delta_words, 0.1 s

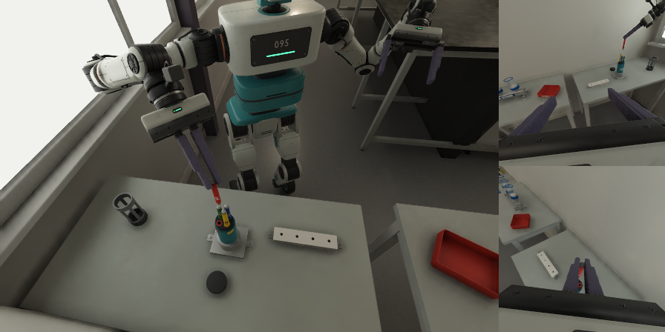R -90 374 265, 41 68 -61, -83 1 -56, 12. L 467 374 651, -35 42 -84, -93 -2 38, 128. Base. Camera 1487, -3 78 63, 100 4 0

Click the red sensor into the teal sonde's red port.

R left 10 down 25 ccw 1 tipleft 1 close 12 L right 0 B500500500
